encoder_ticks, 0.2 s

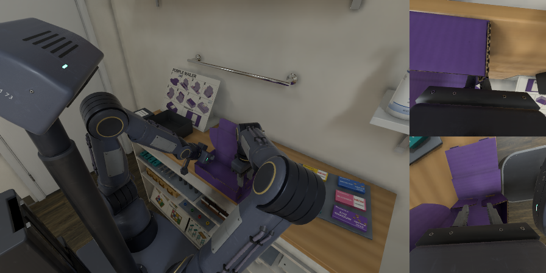R joints -6 27 28 96 -33 71 -39, 439 -77 846, 6 0 -100, -99 10 -6, 42. L joints -81 34 -71 131 7 -5 9, 468 135 821, 74 1 -67, -1 100 1, 9. Torso joints 321. Base. Camera -38 -356 1433, 57 59 -58, 70 -71 -3
1977,2359,2361,3145,1673,2851,1607,42,1129,2431,1237,3540,2131,1986,2154,9,321,0,0,2048

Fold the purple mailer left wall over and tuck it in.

1981,2370,2356,3153,1670,2843,1608,44,1141,2431,1247,3542,2131,1978,2155,8,320,0,0,2048
